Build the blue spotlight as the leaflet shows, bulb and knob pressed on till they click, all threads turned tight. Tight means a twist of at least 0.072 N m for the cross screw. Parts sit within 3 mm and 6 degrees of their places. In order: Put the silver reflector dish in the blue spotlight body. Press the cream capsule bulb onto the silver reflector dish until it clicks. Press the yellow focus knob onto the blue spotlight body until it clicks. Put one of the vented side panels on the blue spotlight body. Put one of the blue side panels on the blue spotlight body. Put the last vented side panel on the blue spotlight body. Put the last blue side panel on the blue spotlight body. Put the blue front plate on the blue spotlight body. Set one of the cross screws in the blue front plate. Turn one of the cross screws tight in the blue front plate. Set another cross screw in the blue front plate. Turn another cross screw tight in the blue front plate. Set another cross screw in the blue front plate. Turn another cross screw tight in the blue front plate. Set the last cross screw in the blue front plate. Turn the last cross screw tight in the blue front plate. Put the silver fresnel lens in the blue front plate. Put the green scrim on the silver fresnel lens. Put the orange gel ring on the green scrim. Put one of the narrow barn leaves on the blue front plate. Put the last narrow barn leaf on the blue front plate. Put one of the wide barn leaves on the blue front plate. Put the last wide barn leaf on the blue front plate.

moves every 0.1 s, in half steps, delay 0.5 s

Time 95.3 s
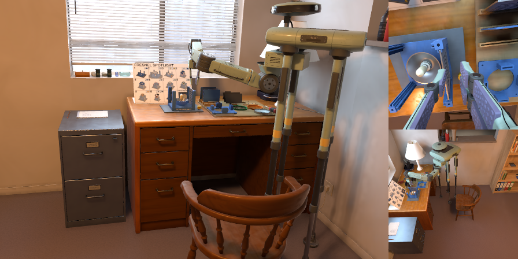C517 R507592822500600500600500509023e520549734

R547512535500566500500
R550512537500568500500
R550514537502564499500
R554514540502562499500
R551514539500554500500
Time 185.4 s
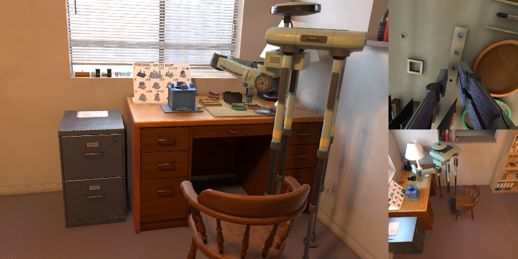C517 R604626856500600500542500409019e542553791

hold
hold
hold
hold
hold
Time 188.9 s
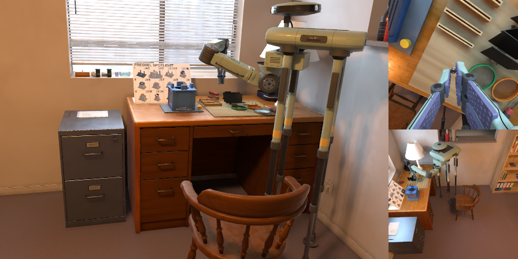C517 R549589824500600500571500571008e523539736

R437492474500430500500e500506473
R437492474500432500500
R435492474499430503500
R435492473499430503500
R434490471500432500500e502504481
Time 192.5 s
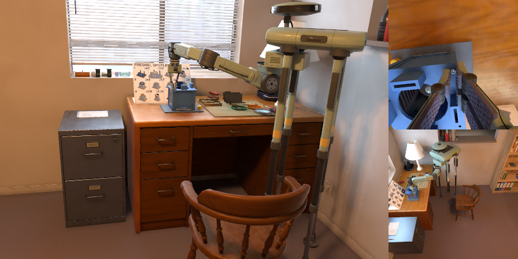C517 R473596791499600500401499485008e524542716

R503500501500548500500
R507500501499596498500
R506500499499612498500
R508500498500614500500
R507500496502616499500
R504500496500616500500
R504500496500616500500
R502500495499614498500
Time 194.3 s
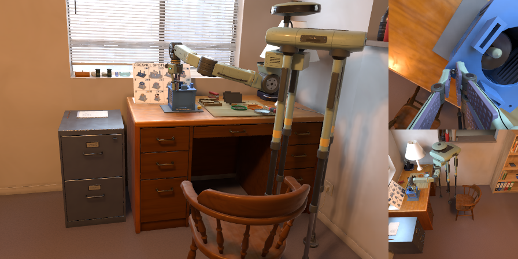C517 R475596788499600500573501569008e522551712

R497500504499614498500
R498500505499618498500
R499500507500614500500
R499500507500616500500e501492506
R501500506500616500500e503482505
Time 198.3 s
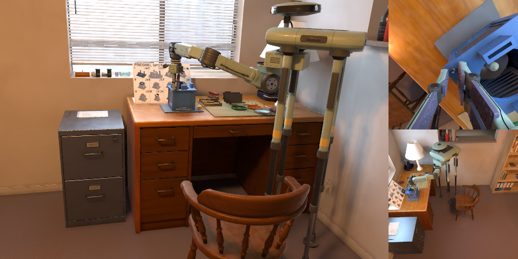C517 R475596789500600500526500597015e525540714

R496498504500384500500e495508507
R495502503500384500500
R493502499500392500500
R495500498500430500500
R500500500500476500485
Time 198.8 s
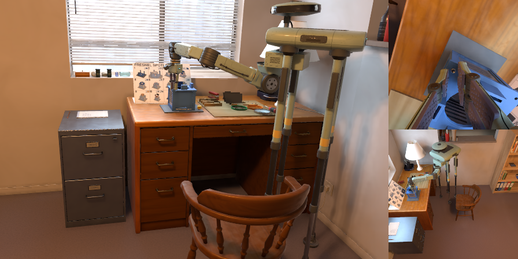C517 R475596790500600500425500567015e525540715

hold
hold
hold
hold
hold
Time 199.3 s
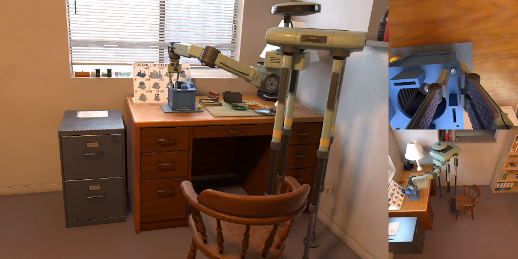C517 R473596791500600500402500478015e525538717

R502498499500508500500
R504498500500550500500
R506498499500594500500
R506498499500614500500
R505498497500616500500
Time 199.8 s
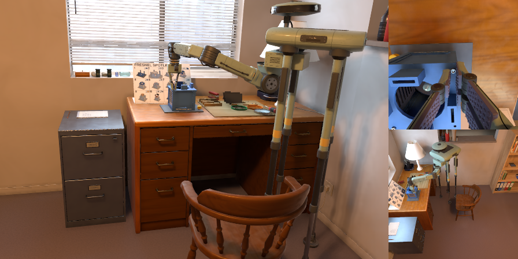C517 R473596791500600500403500477008e525538717

R505498497500618500500
R504498496500616500500
R504498494500620500500
R502498495500618500500
R499498494500616500500
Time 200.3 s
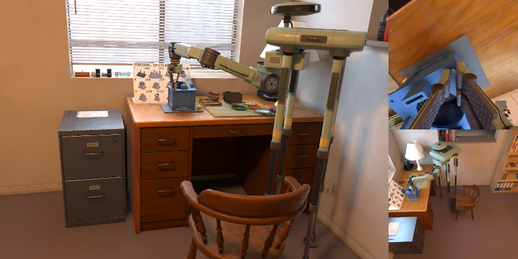C517 R474596791500600500406500534008e524541716

R499498494500616500500
R497498495500616500500
R496498496500618500500
R494498496500620500500
R495500498500618500500
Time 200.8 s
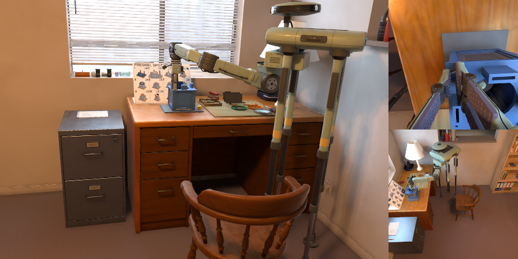C517 R475596789500600500479500598008e523546713

R493500499500616500500
R494500501500616500500
R495500503501618502500
R496500504502616499500
R496500504500618500500e499494507
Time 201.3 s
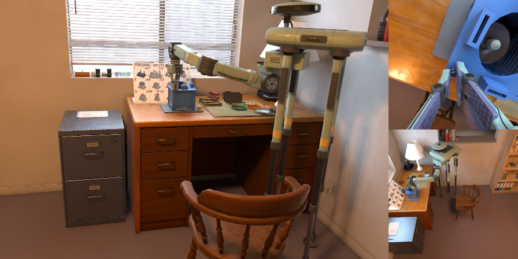C517 R475596788500600500578500563008e522550712

R496500506500620500500
R497500508500616500500
R499500507500616500500
R502500508502616499500
R502500508500618500500
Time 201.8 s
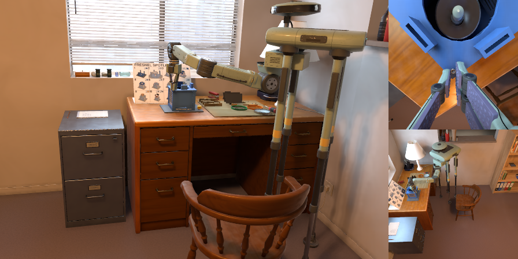C517 R473596788500600500586500449008e521553714

R504500507500618500500
R505500506500612500500
R504500503500570500500
hold
hold
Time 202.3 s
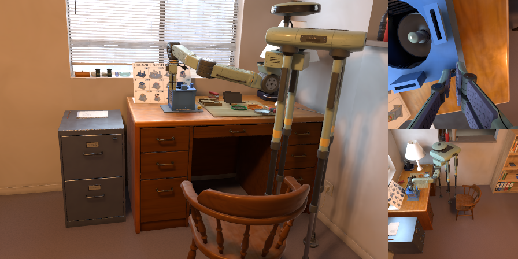C517 R472596789500600500503500400008e520554716

hold
R500500500499500498510
R500500500499500498508
R500500500500500500500
R500500500
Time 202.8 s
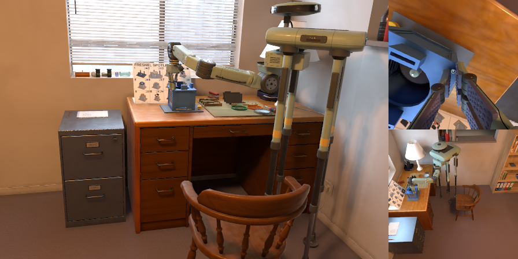C517 R472596790499600500426499433008e520555716

R499500498500474500500
R498498496500426500500
R497498495500394500500
R497498495500386500500
R499500494500384500500
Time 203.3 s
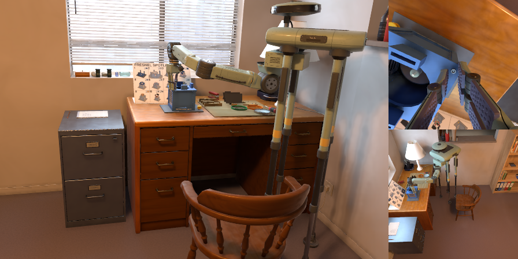C517 R472596790500600500426500433016e520555717

R501500493500380500500
R501500493500382500500
R504500494500382500500
R504500496500382500500
R505498497501384502500
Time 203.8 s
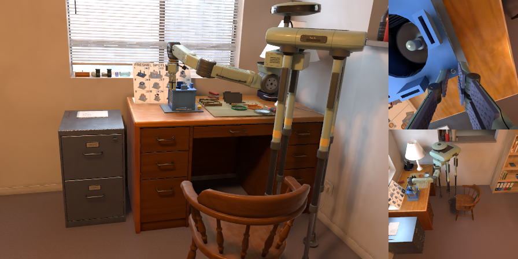C517 R472596789500600500497500400016e520554716

R506498499500382500500
R506500499500382500500
R507500501500382500500
R507500501500384500500
R505498502500384500500
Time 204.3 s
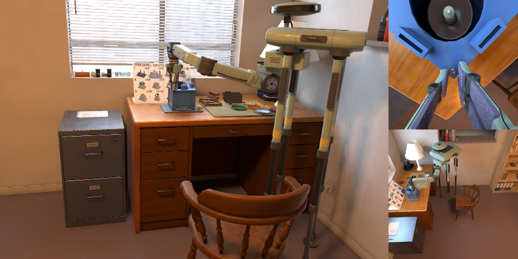C517 R473596788500600500588500453016e522551714

R504500504500382500500
R503500505500382500500
R504500507500382500500
R501498506500384500500
R499500507500382500500
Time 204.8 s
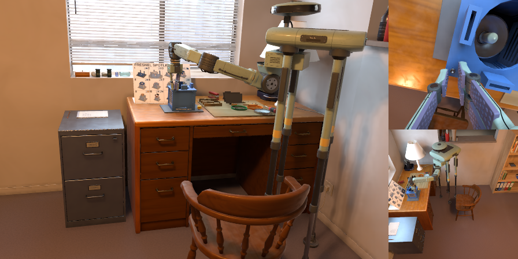C517 R475596788500600500581500558016e523546713

R496500506501384502500e498502505
R496500504500382500500e496510504
R496500504500382500500
R496498504500384500500e499498507
R495500503500384500500e497506504
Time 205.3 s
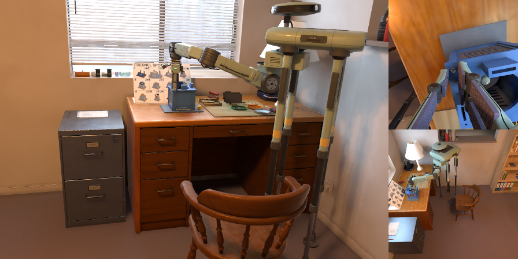C517 R475596789500600500495500600016e525540714

R494502501500382500500
R496502500500410500500
R497500499500456500500
R499500498500488500484
R500500500
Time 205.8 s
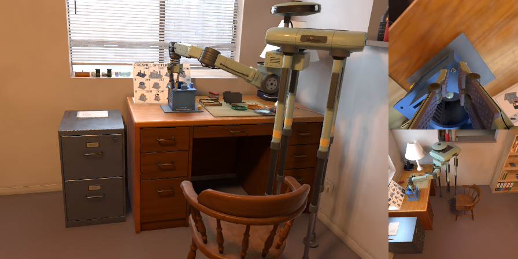C517 R474595791500600500408500540016e525540716

hold
hold
hold
hold
R503500501500526500500
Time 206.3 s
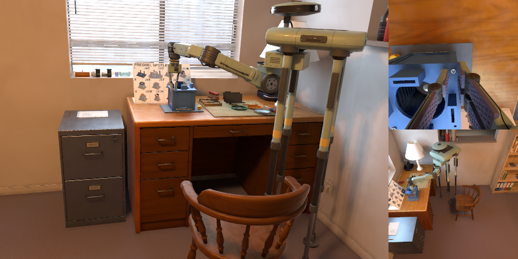C517 R473596791500600500403500477013e525538717

R505500502500574500500
R507500501500606500500
R506500499500616500500
R505500497500616500500
R505500497500616500500
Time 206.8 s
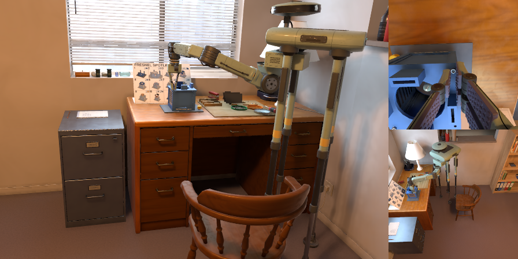C517 R473596791500600500402500480008e525538717

R504500496499618498500
R504500494499618498500e494526492
R502500495502618499500
R500500496502616499500
R499500494500618500500
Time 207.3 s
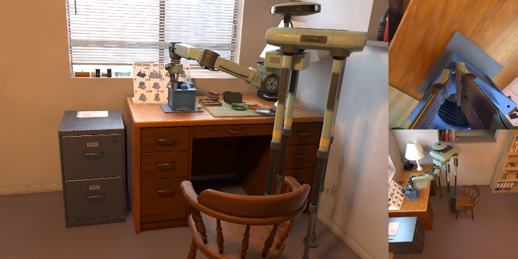C517 R475596790499600500430500572008e524542715

R497500495500616500500
R496500496500618500500
R496500497500618500500
R495500498500618500500
R494500501500618500500
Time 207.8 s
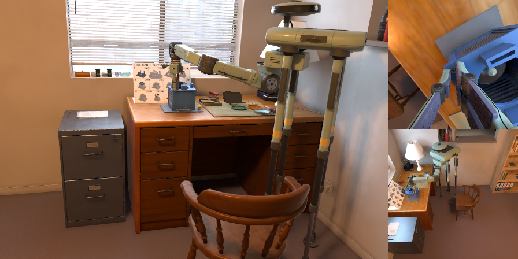C517 R475596789500600500533500594008e523548713

R494500501500620500500
R495500503500616500500
R496500504500618500500e501490506
R496500504500616500500
R496500506500616500500
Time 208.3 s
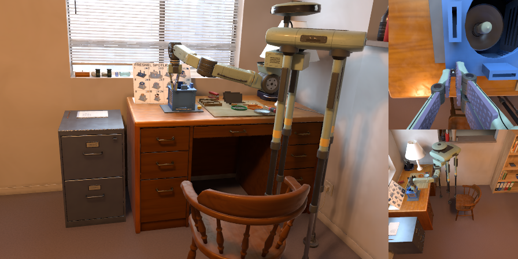C517 R474596787500600500597500524008e522552712

R499500507500620500500
R499500507500620500500
R502500508500620500500
R502500508502616499500
R504500507502618499500
